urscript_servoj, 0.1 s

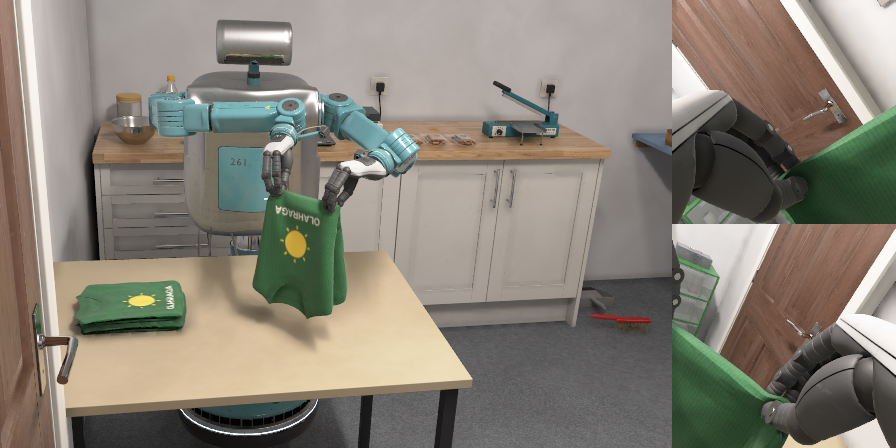R joints 108 -2 -88 78 36 -102 110, 621 28 318, 48 2 -88, 74 -55 39, 1, tips 16 41 123, 21 57 125, 5 57 124. L joints 86 24 -45 53 96 -52 -32, 726 128 317, 29 -50 -82, -62 55 -56, 3, tips 17 -41 122, 21 -58 124, 4 -59 125. Torso joints 274. Base. Camera 2251 -133 856, -92 16 -35, 16 99 5
servoj([1.8863, -0.0339, -1.5312, 1.3685, 0.6369, -1.7776, 1.9243]) # right
rq_move(251) # right
set_thumb([0.016, 0.041, 0.123]) # right
set_index([0.021, 0.057, 0.125]) # right
set_middle([0.005, 0.057, 0.124]) # right
servoj([1.4950, 0.4269, -0.7878, 0.9268, 1.6833, -0.9079, -0.5585]) # left
rq_move(248) # left
set_thumb([0.017, -0.041, 0.122]) # left
set_index([0.021, -0.058, 0.124]) # left
set_middle([0.004, -0.059, 0.125]) # left
set_torso([0.274])
set_base([0.000, 0.000, 0.0000])

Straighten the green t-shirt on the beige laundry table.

servoj([1.8864, -0.0321, -1.5309, 1.3705, 0.6368, -1.7781, 1.9248]) # right
rq_move(255) # right
set_thumb([0.016, 0.052, 0.119]) # right
set_index([0.020, 0.048, 0.121]) # right
set_middle([0.005, 0.054, 0.123]) # right
rq_move(255) # left
set_thumb([0.016, -0.050, 0.119]) # left
set_index([0.021, -0.050, 0.121]) # left
set_middle([0.004, -0.055, 0.123]) # left
set_base([0.000, 0.000, -0.0039])
